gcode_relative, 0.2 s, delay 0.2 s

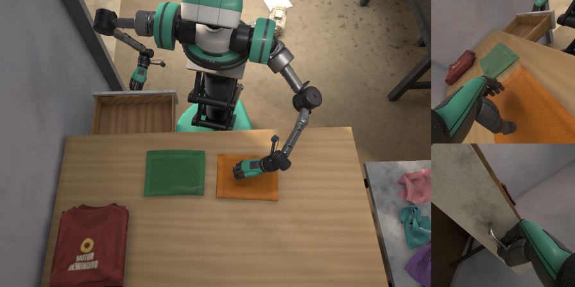R 139 -420 702, 53 -23 -81, 84 20 50, 0, tips 15 39 123, 19 50 125, 4 54 125, -13 58 123, -28 51 110. L 525 256 892, 0 -1 -100, -14 99 -1, 77, tips 15 -1 124, 21 -93 125, 4 -93 125, -13 -94 122, -28 -95 107. Base. Camera 975 211 2176, -39 -9 -92, -22 98 0

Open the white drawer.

T1 G91 G1 X-5.2 Y-1.3 Z-0.3 A-0.1 B0.6 C0.1 S0.0
